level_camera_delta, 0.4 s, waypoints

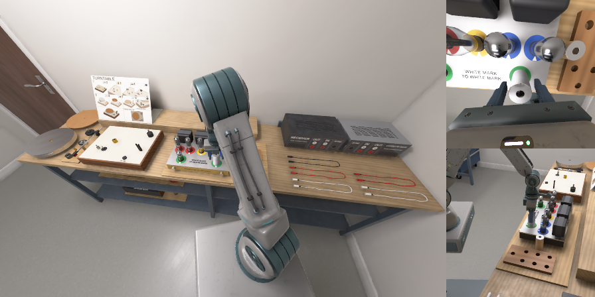R -36 635 509, 1 100 1, 100 -1 4, 58. Base. Head -10 48. Camera 759, 0 74 67, 100 0 0

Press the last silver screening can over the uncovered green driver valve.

R501473501499500500500 B500500500 E503501
